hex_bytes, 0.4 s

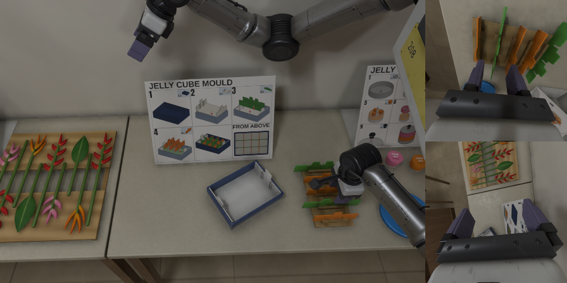R -196 501 673, -60 78 -16, -3 17 98, 94. L 358 846 424, 0 100 0, -5 0 100, 44. Base. Camera 960, -1 81 59, 100 2 0

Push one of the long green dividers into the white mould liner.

800800800800800800000800800900800800800C877FB8007FF
